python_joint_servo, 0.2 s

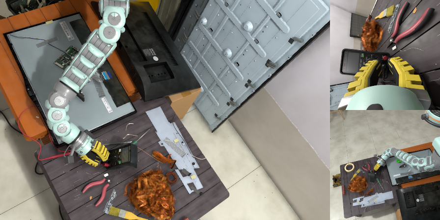R joints 29 19 18 2 81 -28 -50, 655 -265 36, 77 40 -49, -13 -66 -74, 17. Torso joints 238. Camera 911 -414 1120, -25 38 -89, 54 82 20
arm.servo_j([0.505, 0.323, 0.310, 0.042, 1.414, -0.489, -0.872])
arm.gripper.move(0.017)
torso.move(0.238)

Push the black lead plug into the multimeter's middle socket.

arm.servo_j([0.507, 0.338, 0.338, 0.040, 1.396, -0.511, -0.855])
arm.gripper.move(0.050)
